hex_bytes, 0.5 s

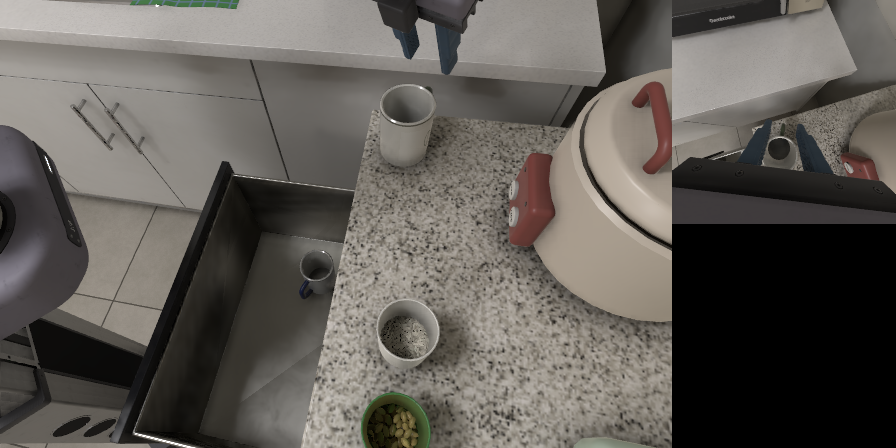R 94 379 451, 24 92 32, 80 0 -59, 46. Camera 1386, -7 88 47, 100 8 0

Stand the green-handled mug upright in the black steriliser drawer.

7A080CA097EC7FF82AA4D
